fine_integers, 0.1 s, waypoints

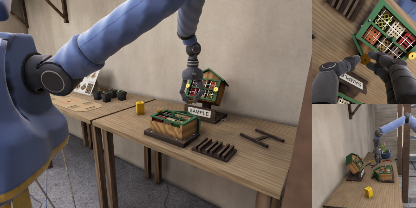R 439 -739 187, 0 0 -100, 0 100 0, 14, tips 0 -19 176, 15 18 178, -15 17 177. Base. Camera -648 -688 480, 95 12 -28, 13 -99 -1
43869,-73892,18698,7,31384,24,1445,0,-1942,17600,1517,1809,17809,-1517,1698,17737,0,0,0

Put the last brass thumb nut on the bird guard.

39956,-73682,19497,-3678,31170,53,122,0,-758,17117,1517,647,17415,-1517,856,17469,-11,-5,-6
